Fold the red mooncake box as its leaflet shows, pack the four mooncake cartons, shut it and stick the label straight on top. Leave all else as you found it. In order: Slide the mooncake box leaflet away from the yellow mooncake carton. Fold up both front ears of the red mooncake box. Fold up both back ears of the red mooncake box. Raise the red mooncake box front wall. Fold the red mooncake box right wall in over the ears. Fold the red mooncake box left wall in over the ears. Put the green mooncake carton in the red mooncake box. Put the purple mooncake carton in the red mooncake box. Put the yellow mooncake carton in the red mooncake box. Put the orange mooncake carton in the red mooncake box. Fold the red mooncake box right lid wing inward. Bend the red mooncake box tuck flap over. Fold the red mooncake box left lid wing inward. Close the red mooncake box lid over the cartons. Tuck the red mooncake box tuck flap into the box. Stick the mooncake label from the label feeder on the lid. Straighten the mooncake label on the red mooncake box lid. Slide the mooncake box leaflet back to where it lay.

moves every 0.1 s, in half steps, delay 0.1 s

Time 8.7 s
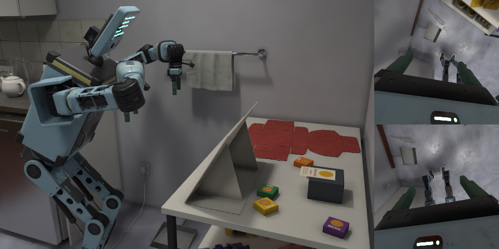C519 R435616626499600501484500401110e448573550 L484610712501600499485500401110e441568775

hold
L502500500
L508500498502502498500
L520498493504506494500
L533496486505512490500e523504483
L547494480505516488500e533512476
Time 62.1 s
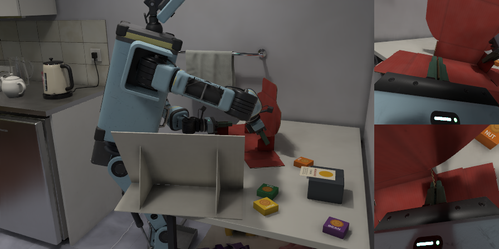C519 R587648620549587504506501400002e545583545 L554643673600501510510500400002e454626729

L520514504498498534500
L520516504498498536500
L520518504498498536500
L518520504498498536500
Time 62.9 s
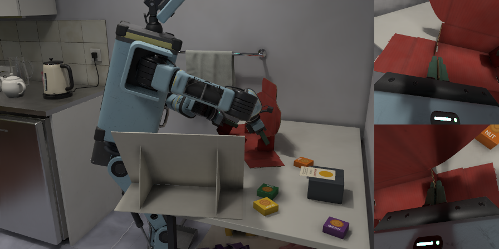C519 R587648620549587504506501400002e545583545 L561647674586551508509499400002e467623731

L514530504498498536500
L512532504500498536500
L510536504500498536500
L508536504500498536500e540492486
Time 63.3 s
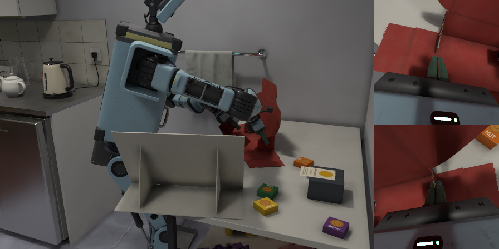C519 R587648620549587504506501400002e545583545 L564650674569572506509499400002e476621730

L506538504500498536500e540492486
L504538504500498534516
L502530504500498520500
L500520504502498506500
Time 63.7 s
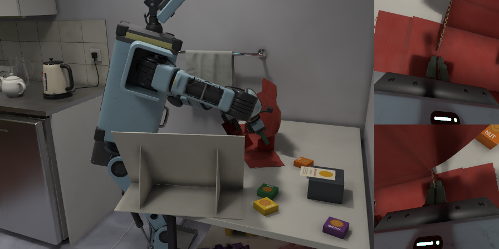C519 R587648620549587504506501400002e545583545 L565654674549587504509499400012e485619727

hold
L506516504502500496507
L520514504502500490500
L534512506502498486500
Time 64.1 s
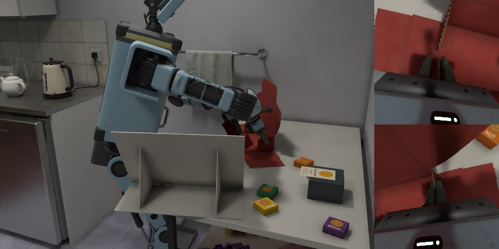C519 R587648620549587504506501400002e545583545 L566654674548587504510500400025e486619726

L542514506502500484500
L542518506502500486500
L536522506502500490500
L530522504502500492493
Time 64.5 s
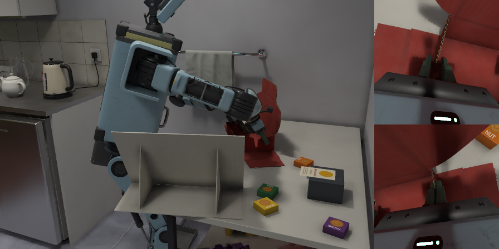C519 R587648620549587504506501400002e545583545 L574654675555584505510500401025e488619725

L524522504
L520522504
L512518502
L510518504
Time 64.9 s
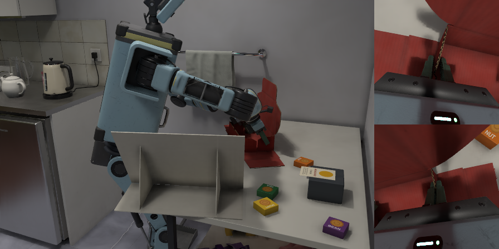C519 R587648620549587504506501400002e545583545 L578656676556583505510500400018e489619723

hold
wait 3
L500510502500500498497
L494504500500500500482
R502506500 L492502500
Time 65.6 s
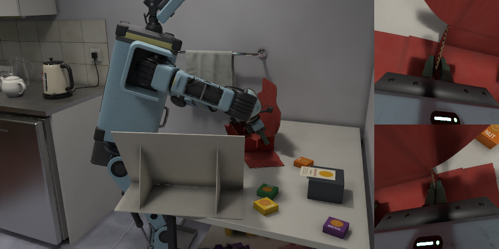C519 R587648620549587504506501400002e545583545 L578655676556583505509500400015e490619723

hold
hold
hold
hold
R502506498496500502520
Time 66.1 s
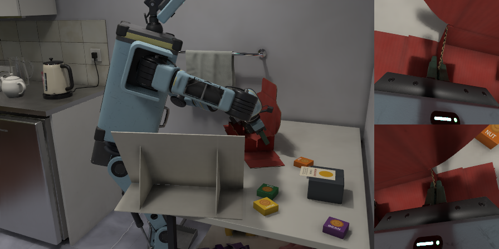C519 R587648620549587504506501400002e545583545 L577655676555583505510499400002e489619724

hold
R502502500498500500500
hold
R494488500500500500508
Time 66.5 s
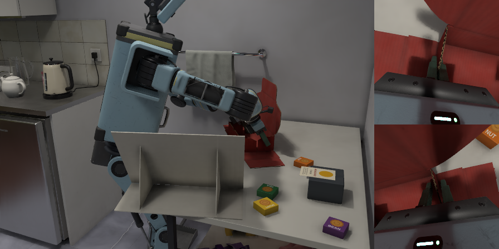C519 R587649620548588503506500400022e545583545 L577655676555583505510499400002e489619724

R480464500
R472438500502500500500 L504504508502500498500
R472424502504498502500 L508504518502498498500
R490440494512494508493 L512504530502494498500
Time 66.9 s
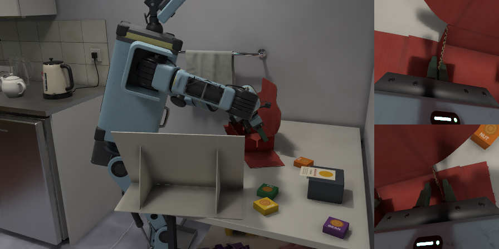C519 R584641620548587504507501400030e545580543 L577655676555583505510499400002e489619724

R516472476522490514500 L516504538502494498500e500490516
R538500462528486520488 L520504544502494498500
R550514460530486520500 L522504546502492498500
R554516466532486520495 L522504546502492498500
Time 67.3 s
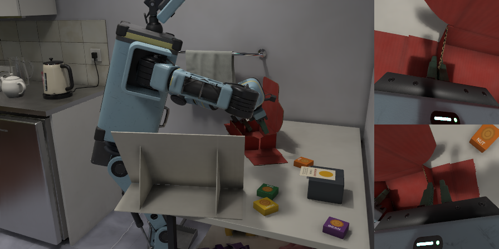C519 R586633616539590519513515402017e543577531 L580655683555583507513499401002e489617727

R556514468532486520500 L520504550504490498500
R556512466530486520496 L520504550502490498500
R558512462530486520500 L520504546502492498500
R554510460530488520494 L518504538502494498500
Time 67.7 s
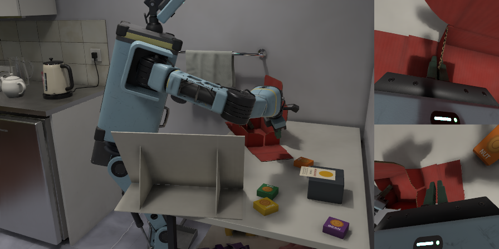C519 R598635609523587543518540410006e539579524 L584655693555583510519499402002e489615729

R546510458528490520500 L514504534504494498500
R532508466522492516500 L510504524
R518504482514494508500 L506504516502496498500
hold
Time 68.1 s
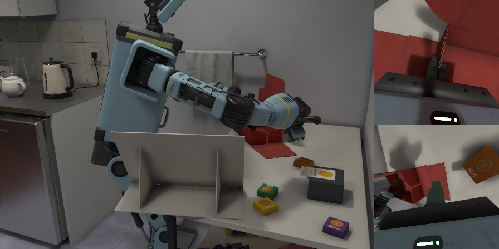C519 R608637600508579561518559422000e539583527 L587655699554583511522499402002e490614730

hold
R500500500
hold
hold
R500522504504500502500 L502504504496500496500
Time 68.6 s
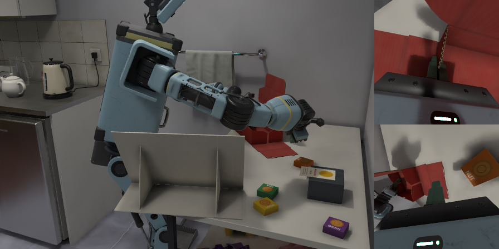C519 R609637599506577563519561423000e539584528 L587655700554583512523499403002e490614730

R498544506508500504500 L502504504490500494500
R496556508510500504500 L500504504484500494500
R496552510512500502500 L500504504482500494500
R496552510512500502500 L500504504484500494500
